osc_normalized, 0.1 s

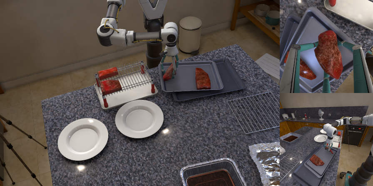R 474 15 56, 19 -2 -98, -98 -7 -19, 36, tips 0 -26 201, 26 20 201, -13 7 199. Base. Camera 1710 -300 1258, -68 6 -73, 16 98 -7

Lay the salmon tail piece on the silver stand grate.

[0.006, 0.005, 0.002, -0.019, 0.005, -0.027, 0.76, 0.000, 0.000, 0.000, 0.000, 0.000, 0.000, 0.000, 0.000, 0.000, 0.000, 0.000, 0.000]
